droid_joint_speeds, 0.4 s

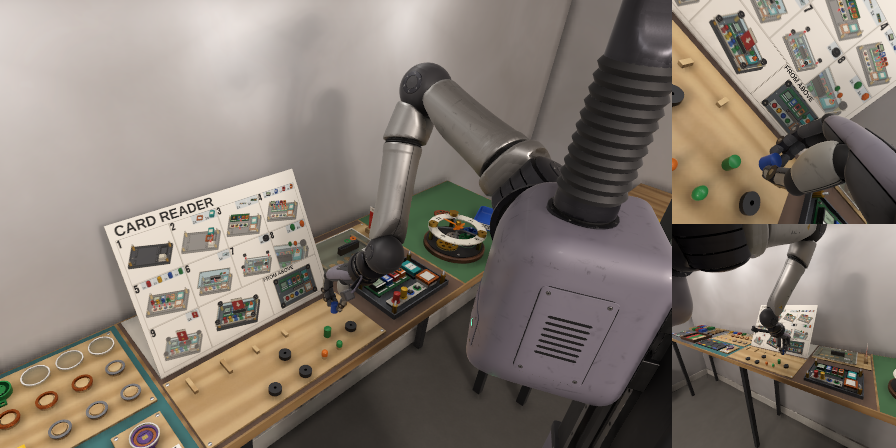R joints 120 40 7 134 20 60 -29, 373 -233 72, 0 0 -100, 87 -49 0, 8, tips 13 29 104, 19 52 105, 6 48 105, -8 36 47. Torso joints 838. Base. Camera 170 487 724, 25 -82 -52, -94 -32 6

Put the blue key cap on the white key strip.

[0.58, 0.39, -1.10, 0.09, -0.86, -0.26, 0.13, 1.00, 0.000, 0.000, 0.000, 0.000, 0.000, 0.000, 0.000, 0.000, 0.000, 0.000, 0.000, 0.000, 0.001, 0.000, 0.000, 0.000]
